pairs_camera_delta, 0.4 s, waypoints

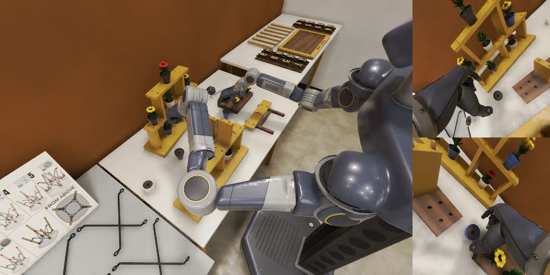R 116 -175 1181, 2 66 75, -95 -22 22, 50, tips 15 3 125, 15 91 126, 6 43 74, -10 40 66, -21 39 60. L -99 -53 862, 3 66 75, 70 52 -49, 50, tips 15 -2 124, 15 -91 126, 7 -44 74, -10 -40 66, -21 -39 60. Base. Camera 846, -2 -67 -74

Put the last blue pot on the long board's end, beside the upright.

R: position x=+0 y=+0 z=+0 thumb thumb_x=+0 thumb_y=+0 thumb_z=+0 index index_x=+0 index_y=+0 index_z=+0 middle middle_x=+0 middle_y=+0 middle_z=+0 ring ring_x=+0 ring_y=+0 ring_z=+0 little little_x=+0 little_y=+0 little_z=+0 | L: position x=-37 y=+50 z=+70 rotation rx=+0.2 ry=+1.0 rz=+2.0 grip=+1 thumb thumb_x=+1 thumb_y=+1 thumb_z=+0 index index_x=+0 index_y=+0 index_z=+0 middle middle_x=+0 middle_y=+0 middle_z=+0 ring ring_x=+0 ring_y=+0 ring_z=+0 little little_x=+0 little_y=+0 little_z=+0 | base forward=+0 left=+0 turn_left=+0.0
